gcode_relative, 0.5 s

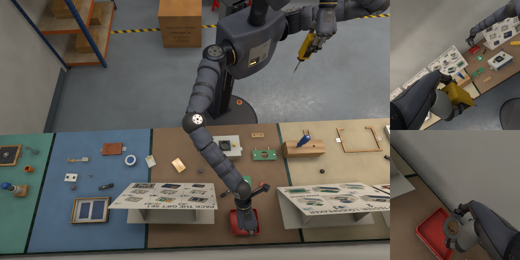R 696 -454 898, 0 0 -100, 97 -24 0, 51, tips 16 12 124, 24 78 125, 6 78 125, -10 43 56, -22 42 51. L 277 101 1264, -2 -4 -100, -87 50 -1, 36, tips 14 -20 124, 24 -70 125, 7 -71 125, -10 -43 56, -22 -42 51. Base. Camera 644 -655 1961, -37 20 -91, 52 85 -3

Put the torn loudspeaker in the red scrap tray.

T1 G91 G1 X4.5 Y0.0 Z-51.0 A0.0 B0.0 C0.0 S35.8
T2 G91 G1 X0.0 Y0.0 Z0.0 A0.0 B0.0 C0.0 S21.2
